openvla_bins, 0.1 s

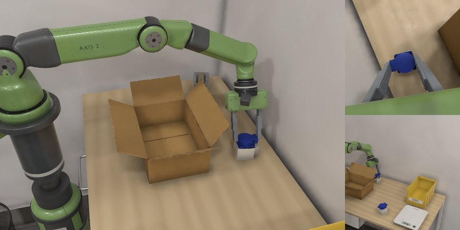R 215 68 939, 7 97 21, -100 8 -1, 56. Camera 682, 0 -80 -61

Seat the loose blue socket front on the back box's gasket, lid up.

128 128 129 130 127 129 115
